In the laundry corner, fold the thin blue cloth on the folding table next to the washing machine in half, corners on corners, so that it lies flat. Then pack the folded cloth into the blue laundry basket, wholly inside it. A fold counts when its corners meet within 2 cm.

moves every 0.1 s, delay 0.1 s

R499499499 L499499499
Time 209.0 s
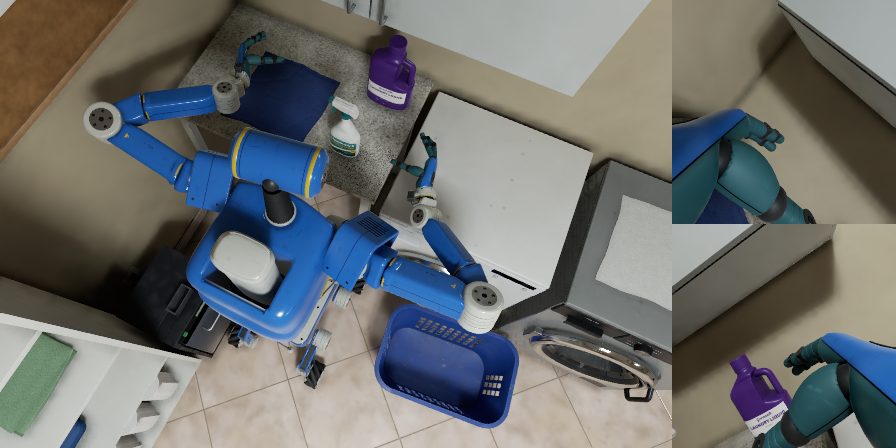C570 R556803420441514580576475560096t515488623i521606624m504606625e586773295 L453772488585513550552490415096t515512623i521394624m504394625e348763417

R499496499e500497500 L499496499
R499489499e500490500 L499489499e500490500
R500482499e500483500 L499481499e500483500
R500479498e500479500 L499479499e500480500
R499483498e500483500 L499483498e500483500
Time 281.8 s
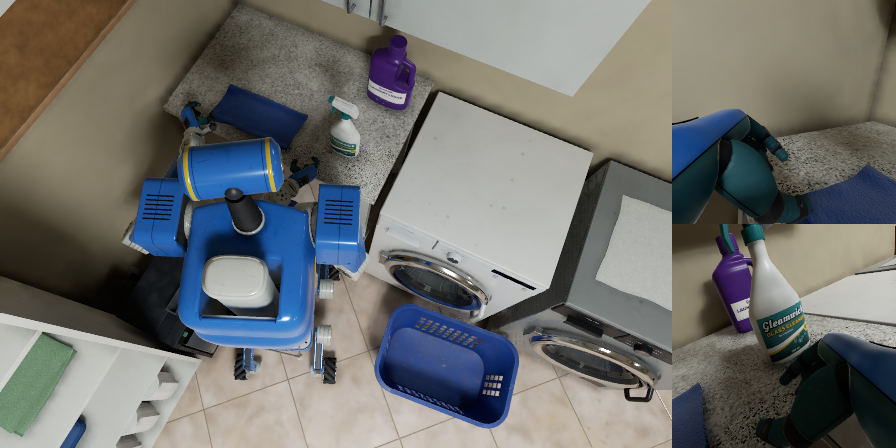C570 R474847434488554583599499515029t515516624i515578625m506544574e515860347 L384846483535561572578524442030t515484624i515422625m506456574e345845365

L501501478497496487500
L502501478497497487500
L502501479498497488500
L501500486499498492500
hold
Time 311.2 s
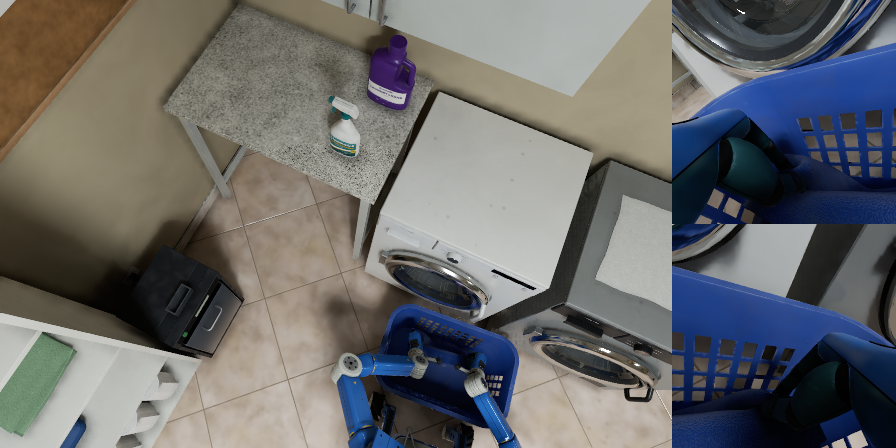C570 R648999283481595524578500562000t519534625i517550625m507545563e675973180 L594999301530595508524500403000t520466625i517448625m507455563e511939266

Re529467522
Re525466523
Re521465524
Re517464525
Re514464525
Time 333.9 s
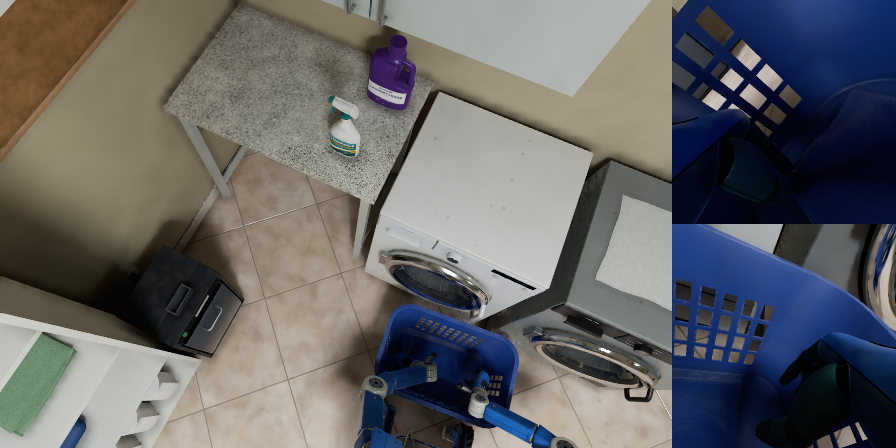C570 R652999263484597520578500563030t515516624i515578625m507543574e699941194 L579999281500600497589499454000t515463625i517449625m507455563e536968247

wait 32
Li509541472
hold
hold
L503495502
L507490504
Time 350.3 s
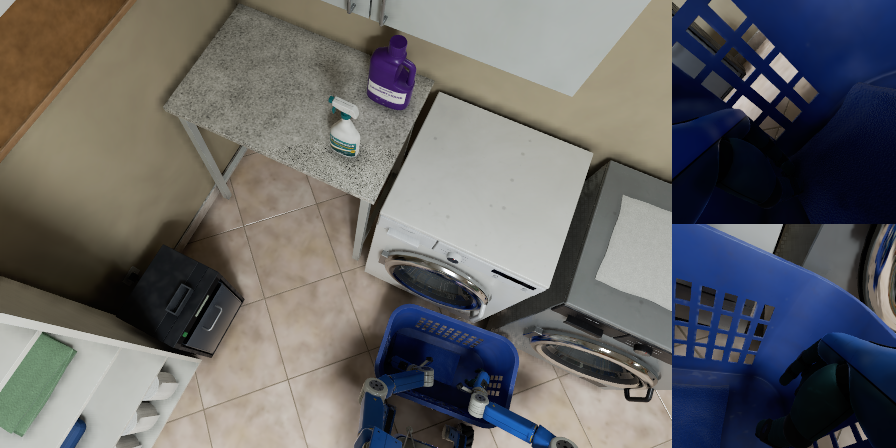C570 R652999263484597520578500563030t515516624i515578625m507543574e699941194 L572999279490599502588510454000t515465624i516442626m506457575e537969245

L506482504500506498500
L506486504501511497500
L507489504501515496500
L507489504501517495500
L507488504502518494500e481489511
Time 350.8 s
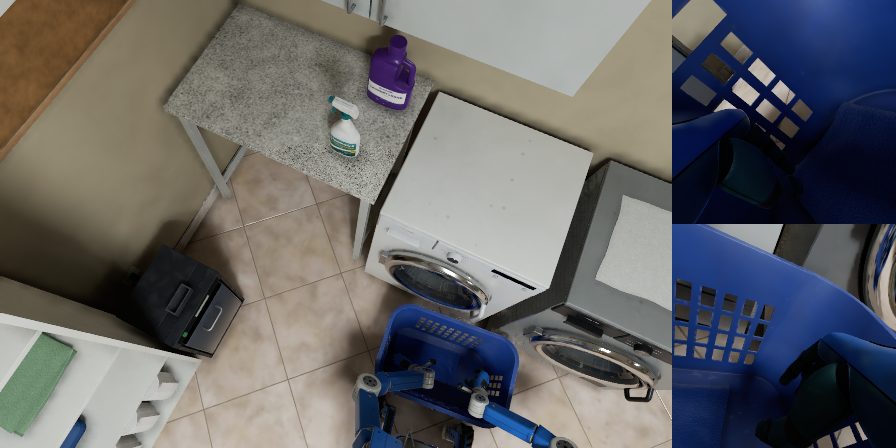C570 R652999263484597520578500563030t515516624i515578625m507543574e699941194 L576999281496600505578506438000t515465624i516442626m506457575e528965250

L508488504502518494500e482488512
L508488505501518494500
L508489505501518494500
L508488505502518494500
L507489504502517495500
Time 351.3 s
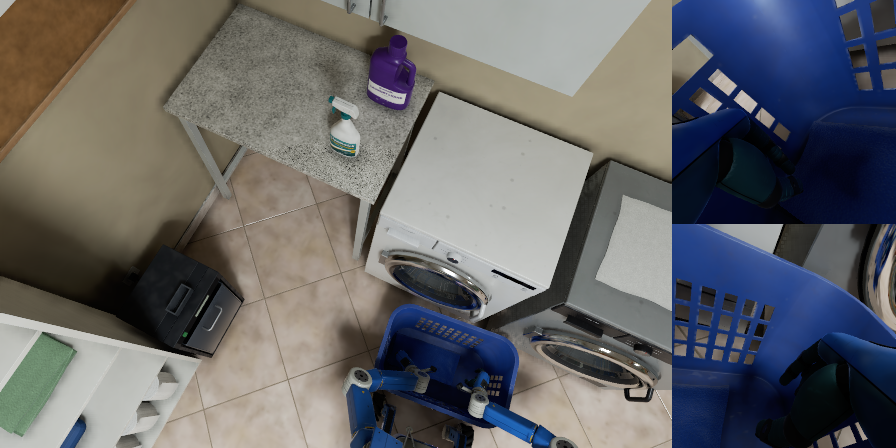C570 R652999263484597520578500563030t515516624i515578625m507543574e699941194 L581999284507599507557502418000t515465624i516442626m506457575e521960254

L506490504501515495500
L505491503501513496500e489488507
L504492502501511497500
L503494502501508497500
L501497501
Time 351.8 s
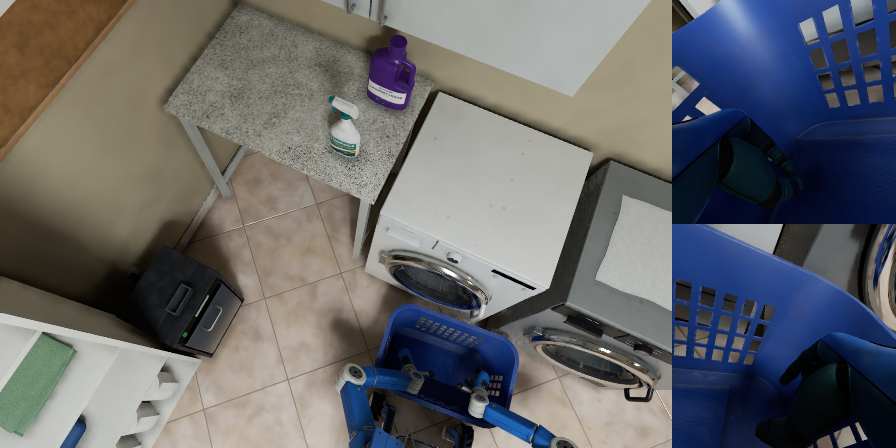C570 R652999263484597520578500562030t515516624i515578625m507543574e699941194 L584999285516599507536501407000t515465624i516442626m506457575e515955257

hold
hold
hold
R500491499 L499487499500500499500t500511500i499489500
R499482498501501501500 L497474499t500520500i499480500
R499471497e508485499 L496458499501501498500t500517500e482478510
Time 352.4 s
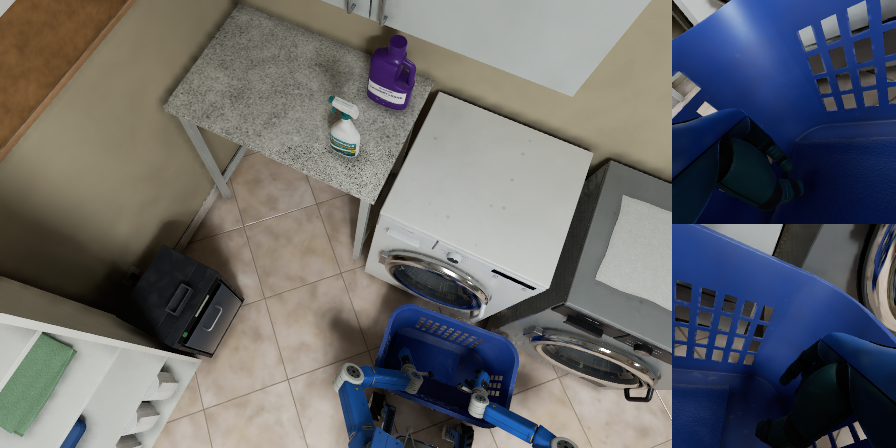C570 R652999263484597520578500562030t515516624i515578625m507543574e700939193 L583999285518598506534500406014t515474625i515432626m506456575e511952258

R498464497501501501500e509481500 L495448499501502497500e479472511
R499460496501502500500e509480499 L494443498501502497500e477470510
R499461496501502500500e509481498 L494443498501501497500e478470508
R499462496501501501500e508481498 L494444497500501497500e480470506
R499462496501501501500e508481497 L494443498500501497500e480469505
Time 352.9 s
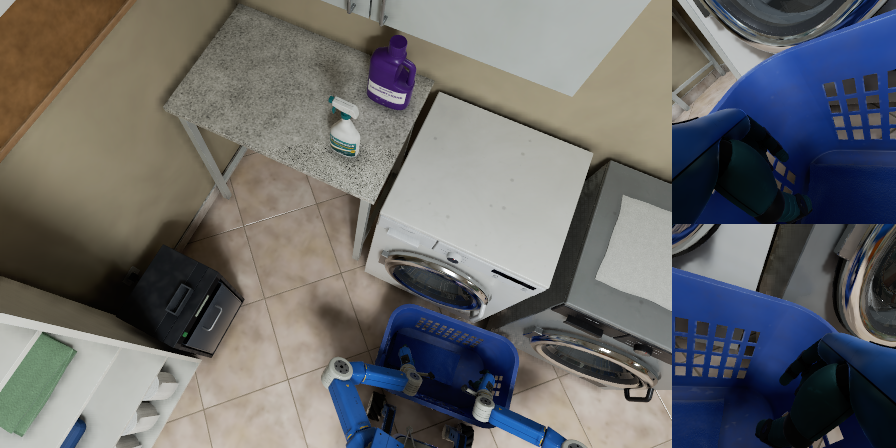C570 R651999261483596522580500560030t515516624i515578625m507543574e704932192 L581999285523597508532500405029t515484624i515422626m506456575e502940262

R498462496501501501500e507482498 L494444498501502497500e481470502
R498464496501502500500e505482499 L495447498501502497500e484471502
R499470497 L496456498e488474502
R499477497500501501500 L497467499500501499500
R500487498 L498481499500500499500
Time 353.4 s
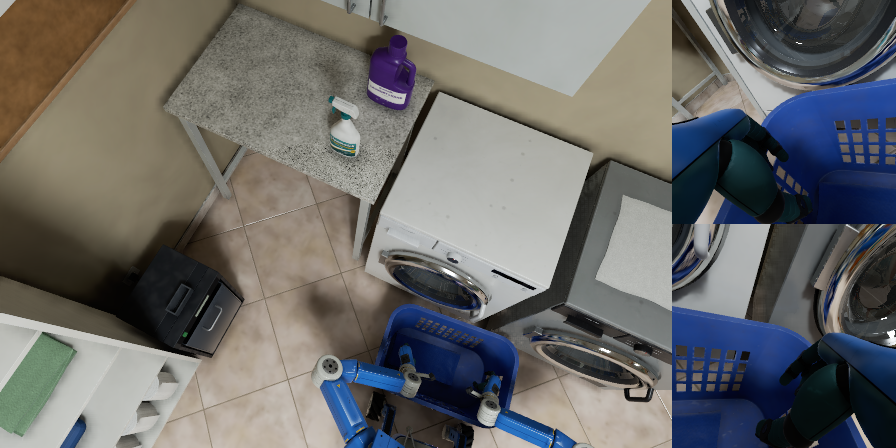C570 R651990259483596524581500558030t515516624i515578625m507543574e707922191 L579991284528596508529500404029t515484624i515422626m506456575e493925264

R500494499500500500500
hold
hold
hold
hold
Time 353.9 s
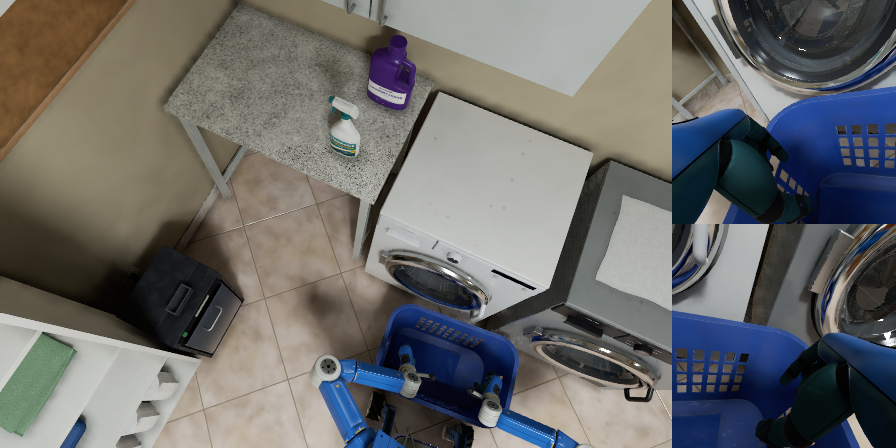C570 R651987259483596524581500558030t515516624i515578625m507543574e707920191 L578988283528596508529499404029t515484624i515422626m506456575e491922264

hold
hold
hold
hold
hold
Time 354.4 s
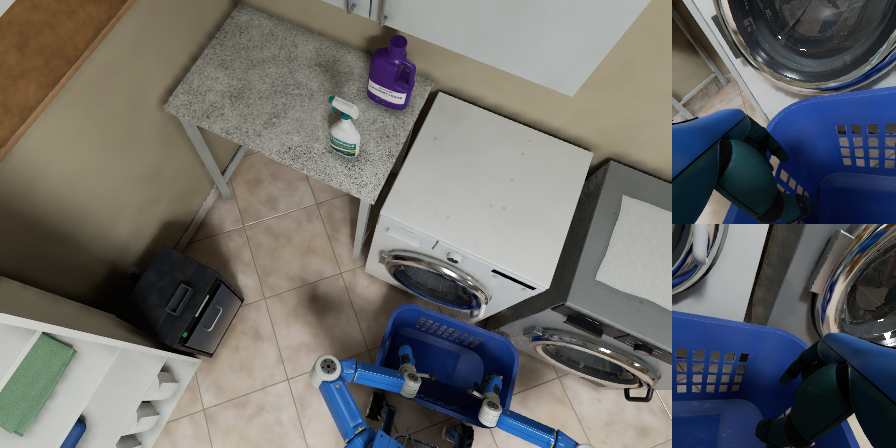C570 R651988259483596524581500558030t515516624i515578625m507543574e707921191 L578988283528596508529499404029t515484624i515422626m506456575e491922264

done
